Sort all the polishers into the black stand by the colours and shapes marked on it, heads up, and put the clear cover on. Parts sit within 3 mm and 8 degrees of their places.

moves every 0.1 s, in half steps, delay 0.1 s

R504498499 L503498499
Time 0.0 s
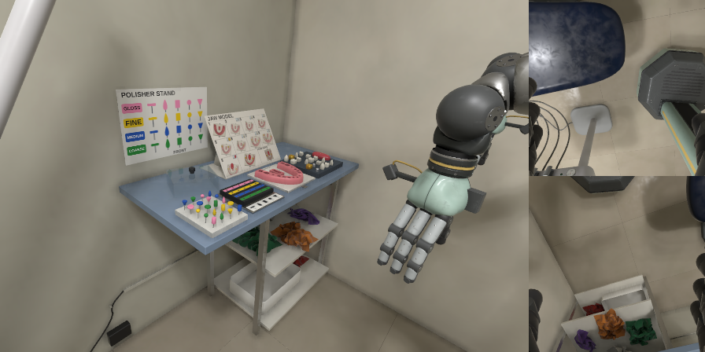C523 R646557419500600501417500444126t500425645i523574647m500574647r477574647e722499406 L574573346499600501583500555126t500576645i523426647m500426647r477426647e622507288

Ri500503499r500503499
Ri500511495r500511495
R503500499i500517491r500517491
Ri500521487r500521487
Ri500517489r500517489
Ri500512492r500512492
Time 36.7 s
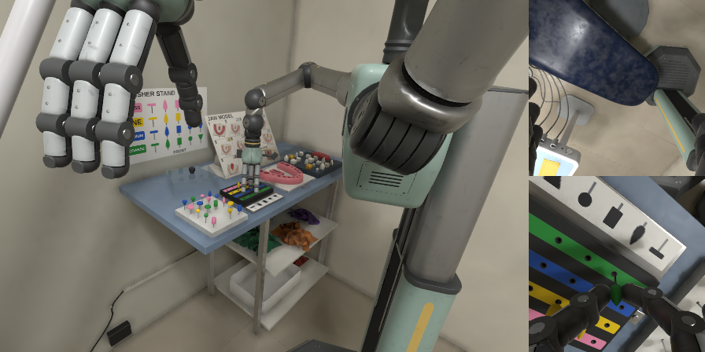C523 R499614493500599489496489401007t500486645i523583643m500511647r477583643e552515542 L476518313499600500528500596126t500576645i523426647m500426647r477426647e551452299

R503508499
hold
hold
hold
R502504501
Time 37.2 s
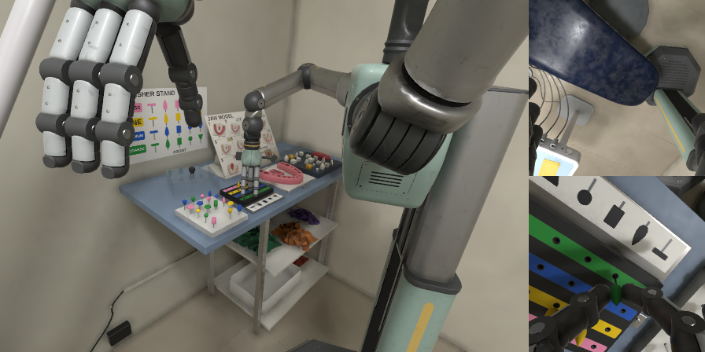C523 R499615493500599489496489401007t500486645i523583643m500511647r477583643e552516542 L477518312499600500528500596126t500576645i523426647m500426647r477426647e551452299

R503512499
R503512499
R503510499
Re496496499
hold
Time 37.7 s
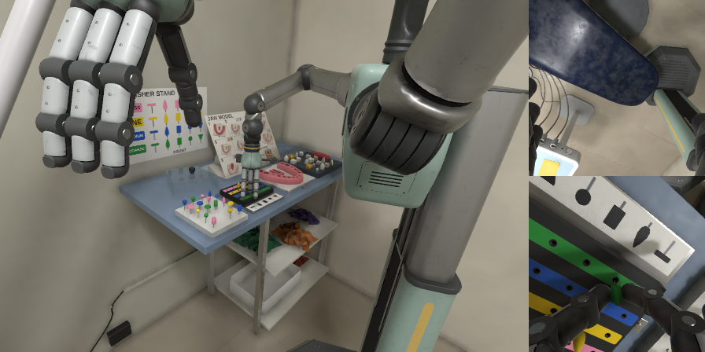C523 R499618493500599489497489401007t500486645i523583643m500511647r477583643e551517542 L477518312499600500528500596126t500576645i523426647m500426647r477426647e551452299

hold
R503500499t500505498m500493498
Rt500502499m500498499
Rt500499500m500501500
hold
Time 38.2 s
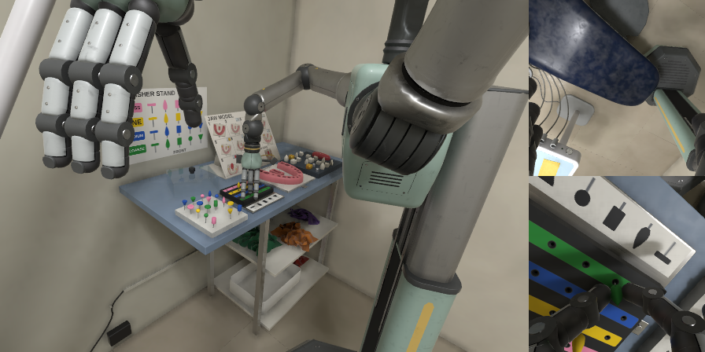C523 R499618493500599489496489401008t500486645i523583643m500512647r477583643e551516542 L476518312499600500528500596126t500576645i523426647m500426647r477426647e551452299

Rt500499500
Rt500498500m500501500
Rt500496500m500503500
Rt500493500i500507496m500507500r500507496
Rt500496500i500513492m500505499r500513492
Ri500513491r500513491
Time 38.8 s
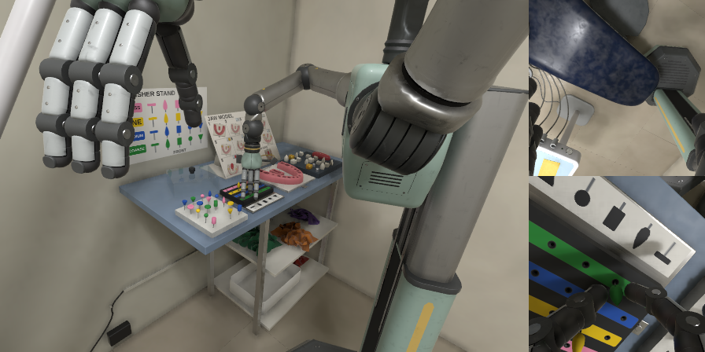C523 R499618493500599489496489401016t500482645i523584642m500515647r477584642e551516542 L476518312499600500528500596126t500576645i523426647m500426647r477426647e551452299

Ri500512491r500512491
Ri500509493r500509493
R502494501
R498472499
R490450497i500501499r500501499
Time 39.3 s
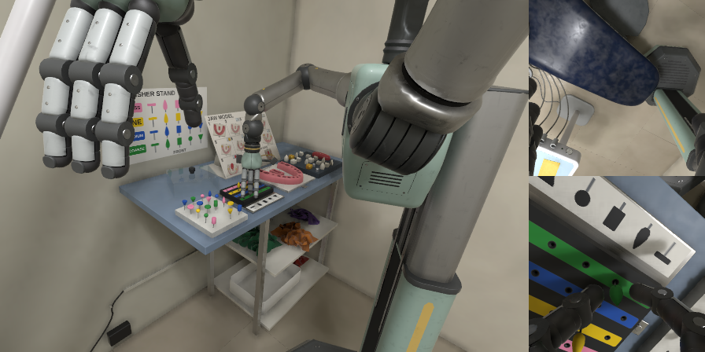C523 R499618493500599489496489401021t500480645i523601630m500518646r477601630e551516542 L476518312499600500528500596126t500576645i523426647m500426647r477426647e551452299

R462456486
R431476474
R410494467500500500500
R405502468e417494451
R409504469e421496445
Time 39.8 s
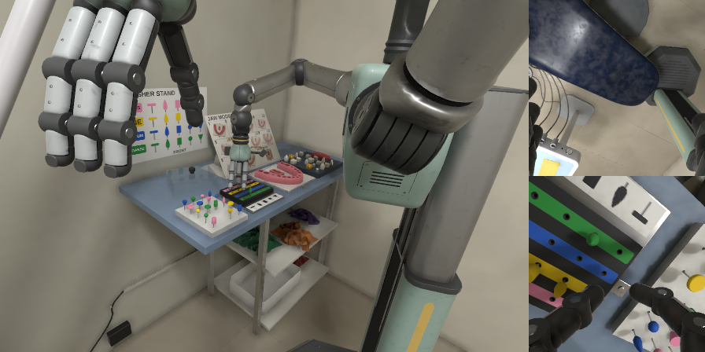C523 R486610488500599489497489401021t500480645i523602630m500518646r477602630e540513536 L477518312499600500528500596126t500576645i523426647m500426647r477426647e551452299

R412504468501498503500e427500445
R417504469e432506443
R422502473e437506440
R440502479
R459502485
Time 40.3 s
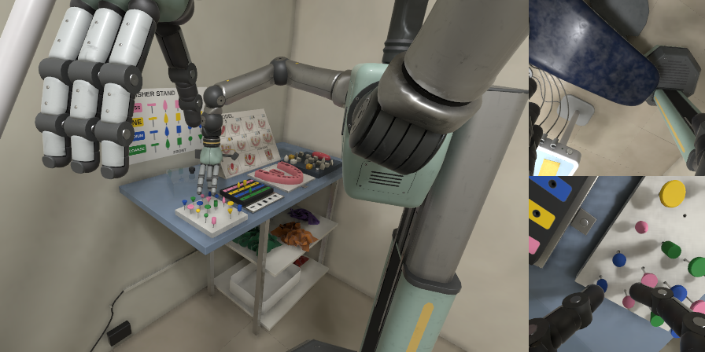C523 R462611480500599489497489401021t500480645i523602629m500518646r477602629e521513521 L477518312499600500528500596126t500576645i523426647m500426647r477426647e551452299

R481500494
hold
hold
hold
R502514501t500499500m500502500
